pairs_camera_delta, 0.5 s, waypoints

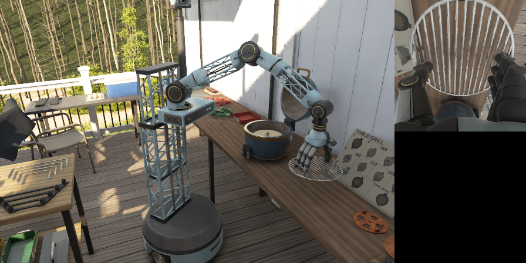R 602 153 1442, 5 93 37, -93 18 -32, 139, tips 0 -76 179, 30 85 179, 0 85 179, -30 85 179. Base. Camera 894, -5 -92 -38

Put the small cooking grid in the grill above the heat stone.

position x=-46 y=-118 z=+83 rotation rx=-0.7 ry=-18.3 rz=-7.1 grip=+13 thumb thumb_x=+0 thumb_y=-29 thumb_z=-12 index index_x=+0 index_y=+16 index_z=-7 middle middle_x=+0 middle_y=+16 middle_z=-7 ring ring_x=+0 ring_y=+19 ring_z=-9 | base forward=+0 left=+0 turn_left=+0.0
